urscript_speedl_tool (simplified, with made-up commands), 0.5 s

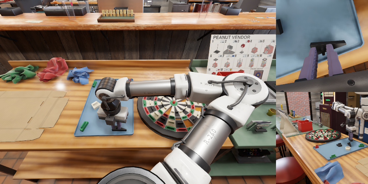R -99 489 285, 0 100 0, 98 0 -18, 18. Base. Camera 525, 0 69 72, 100 0 0

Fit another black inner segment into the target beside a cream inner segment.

speedl(in_tool([0.000, 0.000, 0.008, 0.00, 0.00, 0.00]), a=5)
rq_move(255)
set_base([0.000, 0.000, 0.000])
